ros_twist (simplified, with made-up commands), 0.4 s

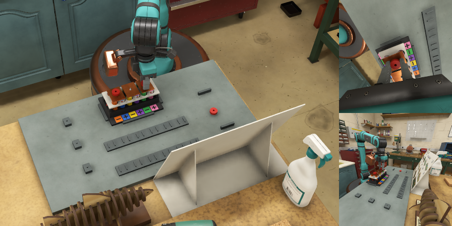R 595 -180 107, 0 0 -100, 100 2 0, 25. Base. Camera 1774 -477 1411, -61 20 -77, 26 96 5

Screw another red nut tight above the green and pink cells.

twist: {linear: {x: 0.002, y: -0.001, z: 0.002}, angular: {x: 0.00, y: 0.00, z: -2.04}}
gripper: {position: 0.000}
cmd_vel: {linear: {x: 0.000, y: 0.000}, angular: {z: 0.000}}
